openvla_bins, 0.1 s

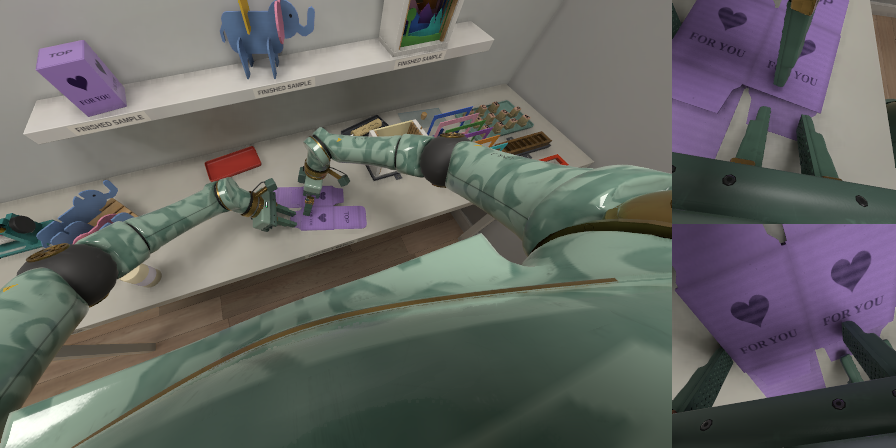R -86 -87 729, -25 49 84, -7 85 -52, 110. L -138 -16 696, 64 25 72, 16 88 -45, 28. Camera 629, 0 -45 -89

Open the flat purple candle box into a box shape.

128 128 128 128 128 128 255 128 128 128 128 128 128 65
